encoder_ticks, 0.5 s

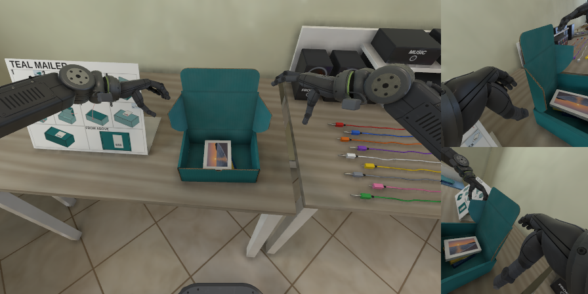R joints 49 59 -42 107 93 -47 -2, 542 -173 1052, 10 45 -89, 75 56 37, 81, tips 12 -24 96, 17 102 96, 3 103 97, -10 103 94, -24 97 78. L joints 83 55 -94 84 138 -33 -31, 598 178 999, -3 -54 -84, -80 52 -30, 53, tips 13 -7 105, 18 -72 105, 3 -72 105, -11 -73 102, -23 -74 92. Torso joints 737. Base. Head 0 52. Camera 129 0 1400, 61 0 -79, 0 -100 0
2606,2722,1566,3266,3102,1513,2025,81,12,-24,96,17,102,96,3,103,97,-10,103,94,-24,97,78,2990,2676,974,3003,3623,1670,1692,53,13,-7,105,18,-72,105,3,-72,105,-11,-73,102,-23,-74,92,737,0,0,2048,2048,2639

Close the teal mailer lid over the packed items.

2608,2611,1551,3064,3166,1482,1952,81,12,-24,96,17,102,96,3,103,97,-10,104,93,-24,99,77,2991,2677,974,3005,3623,1670,1693,53,13,-7,104,18,-72,105,3,-73,105,-11,-73,102,-23,-74,92,737,0,0,2048,2048,2639
